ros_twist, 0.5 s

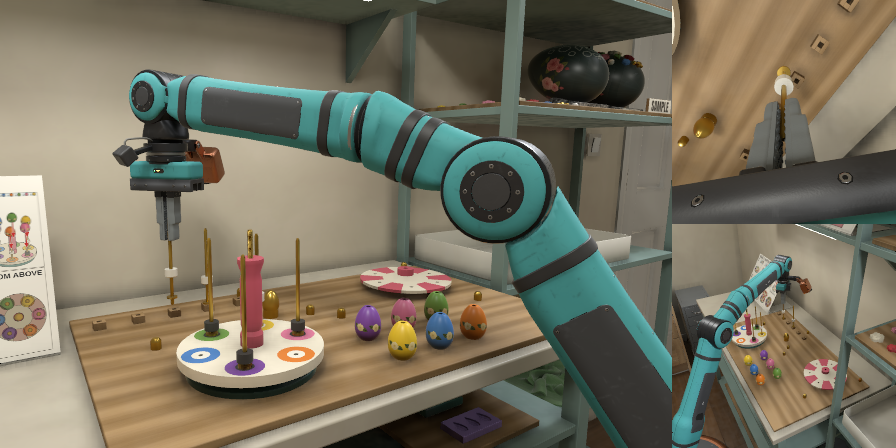R 612 677 170, 0 0 -100, 44 90 0, 5. Base. Camera -261 584 318, 96 -22 -16, -22 -98 1

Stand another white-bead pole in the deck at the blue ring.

twist: {linear: {x: -0.248, y: -0.034, z: 0.020}, angular: {x: 0.01, y: 0.00, z: -0.02}}
gripper: {position: 0.000}
cmd_vel: {linear: {x: 0.000, y: 0.000}, angular: {z: 0.000}}
